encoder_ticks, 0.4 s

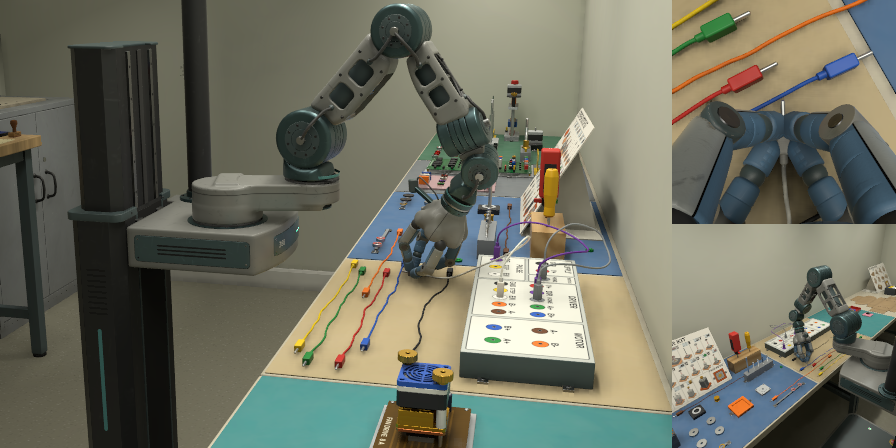R joints -14 20 33 123 -19 53 -11, 422 95 23, -47 25 -85, 86 35 -37, 8, tips 0 -9 157, 8 0 158, 0 17 155, -18 0 155. Torso joints 557. Base. Camera 617 -1551 525, -21 95 -24, 98 22 1
1888,2278,2423,3444,1833,2649,1918,8,0,-9,157,8,0,158,0,17,155,-18,0,155,557,0,0,2048

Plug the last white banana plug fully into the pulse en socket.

1877,2295,2394,3447,1826,2676,1923,0,0,8,145,-20,0,137,0,-5,142,5,0,142,557,0,0,2048
